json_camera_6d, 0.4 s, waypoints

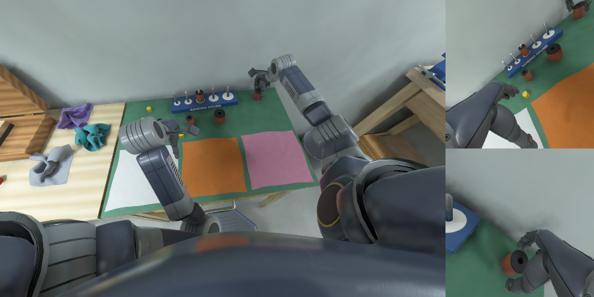R 190 -297 776, -1 49 87, -11 -87 49, 68, tips 15 5 124, 24 88 125, 7 88 125, -10 41 66, -21 39 60. L -170 -26 552, 0 49 87, 14 86 -48, 96, tips 15 12 123, 21 -106 124, 4 -106 125, -13 -107 122, -28 -104 102. Base. Head -8 61. Camera 1395, 0 -49 -87
{"right": {"position": [0.190, -0.297, 0.776], "rotation": [-0.994, 0.090, -0.058, -0.107, -0.866, 0.489], "gripper": 0.068, "thumb": [0.015, 0.005, 0.124], "index": [0.024, 0.088, 0.125], "middle": [0.007, 0.088, 0.125], "ring": [-0.010, 0.041, 0.066], "little": [-0.021, 0.039, 0.060]}, "left": {"position": [-0.170, -0.026, 0.552], "rotation": [0.990, -0.123, 0.071, 0.142, 0.863, -0.484], "gripper": 0.096, "thumb": [0.015, 0.012, 0.123], "index": [0.021, -0.106, 0.124], "middle": [0.004, -0.106, 0.125], "ring": [-0.013, -0.107, 0.122], "little": [-0.028, -0.104, 0.102]}, "base": [0.000, 0.000, 0.000], "head": [-0.142, 1.060]}

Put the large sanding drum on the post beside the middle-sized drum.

{"right": {"position": [0.189, -0.297, 0.776], "rotation": [-0.994, 0.090, -0.058, -0.107, -0.866, 0.489], "gripper": 0.058, "thumb": [0.015, 0.011, 0.124], "index": [0.024, 0.082, 0.125], "middle": [0.007, 0.083, 0.125], "ring": [-0.010, 0.041, 0.066], "little": [-0.021, 0.039, 0.060]}, "left": {"position": [-0.170, -0.026, 0.552], "rotation": [0.990, -0.124, 0.071, 0.142, 0.864, -0.483], "gripper": 0.096, "thumb": [0.015, 0.012, 0.123], "index": [0.021, -0.106, 0.124], "middle": [0.004, -0.106, 0.125], "ring": [-0.013, -0.107, 0.122], "little": [-0.028, -0.104, 0.102]}, "base": [0.000, 0.000, 0.000], "head": [-0.142, 1.060]}
